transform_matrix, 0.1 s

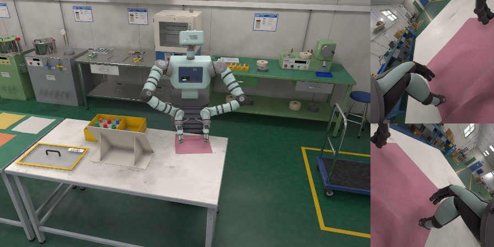R 359 -75 37, 0 0 -100, 100 6 0, 49, tips 12 9 104, 18 70 105, 3 71 105. L 347 114 37, 1 0 -100, -100 -7 -1, 49, tips 12 -9 104, 18 -70 105, 3 -70 105. Base. Camera 2168 -59 1232, -87 1 -50, 1 100 1
right matrix: -0.063 0.998 -0.003 0.359 0.998 0.063 0.004 -0.075 0.004 -0.003 -1.000 0.037; gripper: 0.049; thumb: 0.012 0.009 0.104; index: 0.018 0.070 0.105; middle: 0.003 0.071 0.105
left matrix: 0.069 -0.998 0.006 0.347 -0.998 -0.069 0.001 0.114 -0.001 -0.006 -1.000 0.037; gripper: 0.049; thumb: 0.012 -0.009 0.104; index: 0.018 -0.070 0.105; middle: 0.003 -0.070 0.105
base: 0.000 0.000 0.000

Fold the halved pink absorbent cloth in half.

right matrix: -0.064 0.998 -0.003 0.359 0.998 0.064 0.004 -0.075 0.004 -0.002 -1.000 0.026
left matrix: 0.068 -0.998 0.007 0.348 -0.998 -0.068 0.000 0.113 0.000 -0.007 -1.000 0.026; thumb: 0.012 -0.008 0.104
